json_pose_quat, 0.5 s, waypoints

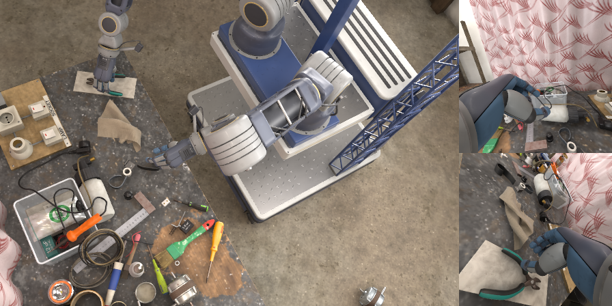R 614 -293 66, -3 0 -100, 75 66 -2, 26, tips 13 20 104, 18 59 105, 3 58 105, -10 59 102. L 626 47 216, 61 -47 -64, -78 -49 -39, 15, tips 13 -20 104, 13 -59 105, 6 -36 62, -8 -34 55. Camera 847 471 1381, -32 -26 -91, -86 49 16
{"right": {"position": [0.614, -0.293, 0.066], "rotation": [0.013, -0.410, -0.912, 0.006], "gripper": 0.026, "thumb": [0.013, 0.020, 0.104], "index": [0.018, 0.059, 0.105], "middle": [0.003, 0.058, 0.105], "ring": [-0.010, 0.059, 0.102]}, "left": {"position": [0.626, 0.047, 0.216], "rotation": [0.028, 0.750, -0.506, 0.424], "gripper": 0.015, "thumb": [0.013, -0.020, 0.104], "index": [0.013, -0.059, 0.105], "middle": [0.006, -0.036, 0.062], "ring": [-0.008, -0.034, 0.055]}}

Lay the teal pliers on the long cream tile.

{"right": {"position": [0.559, -0.272, 0.128], "rotation": [-0.145, -0.407, -0.902, -0.002], "gripper": 0.027, "thumb": [0.012, 0.019, 0.104]}, "left": {"gripper": 0.016, "thumb": [0.013, -0.019, 0.104]}}
